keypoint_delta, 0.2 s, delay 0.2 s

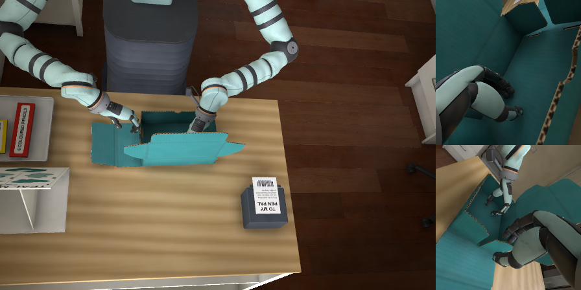R -53 1112 555, 17 97 -14, 97 -20 -16, 28, tips 13 19 104, 18 59 106, 4 59 105. L 145 1206 565, -1 100 -2, 36 3 93, 25, tips 12 -21 105, 18 -58 105, 3 -58 105. Base. Camera 1221, 18 89 42, 98 -19 0

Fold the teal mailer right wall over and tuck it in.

R477503491493504506515495492t500492500i500509499m500508500 L501509501501501503498500494t501500501i500500500m500500500 B500500500
